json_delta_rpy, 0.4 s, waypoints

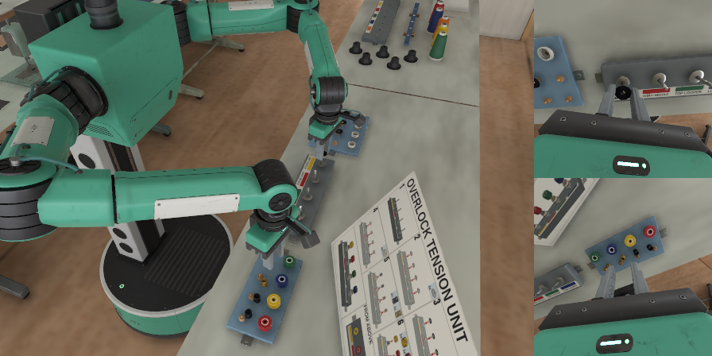R 624 -320 160, 0 -1 -100, -24 -97 1, 27. L 608 119 86, -1 -1 -100, -24 -97 1, 25. Base. Camera 799 -753 848, -28 66 -70, 93 37 -2

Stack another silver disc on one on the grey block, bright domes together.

{"right": {"position": {"x": 0.1, "y": 0.1, "z": -0.1}}, "left": {"position": {"x": 0.4, "y": -0.6, "z": -23.6}, "rotation": {"roll": -0.1, "pitch": -0.1, "yaw": 0.0}, "grip": 0.17}}
